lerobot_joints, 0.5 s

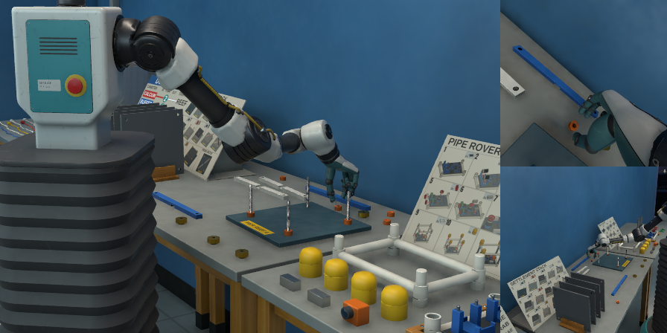R joints 25 34 56 10 -53 35, 499 -600 42, 0 0 -100, 70 -72 0, 36, tips 14 21 124, 24 72 125, 6 72 125, -10 40 66, -21 39 59. Torso joints 397. Base. Camera -1643 -586 615, 97 11 -22, 11 -99 0
{"j1.pos": 24.8, "j2.pos": 34.1, "j3.pos": 55.6, "j4.pos": 10.3, "j5.pos": -52.8, "j6.pos": 35.1, "grip.pos": 37, "thumb_x.pos": 14.4, "thumb_y.pos": 21.3, "thumb_z.pos": 124.0, "index_x.pos": 23.5, "index_y.pos": 72.4, "index_z.pos": 124.9, "middle_x.pos": 6.0, "middle_y.pos": 72.2, "middle_z.pos": 125.3, "ring_x.pos": -10.0, "ring_y.pos": 39.9, "ring_z.pos": 66.3, "little_x.pos": -21.0, "little_y.pos": 38.7, "little_z.pos": 59.4, "t1.pos": 397.3, "forward.pos": 0.0, "left.pos": 0.0, "turn_left.pos": 0.0}

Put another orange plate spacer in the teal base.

{"j1.pos": 26.8, "j2.pos": 32.1, "j3.pos": 47.9, "j4.pos": 8.9, "j5.pos": -46.6, "j6.pos": 34.3, "grip.pos": 38, "thumb_x.pos": 14.6, "thumb_y.pos": 21.2, "thumb_z.pos": 124.0, "index_x.pos": 23.5, "index_y.pos": 72.5, "index_z.pos": 124.9, "middle_x.pos": 6.0, "middle_y.pos": 72.2, "middle_z.pos": 125.3, "ring_x.pos": -10.0, "ring_y.pos": 39.9, "ring_z.pos": 66.3, "little_x.pos": -20.8, "little_y.pos": 38.6, "little_z.pos": 59.3, "t1.pos": 397.3, "forward.pos": 0.0, "left.pos": 0.0, "turn_left.pos": 0.0}
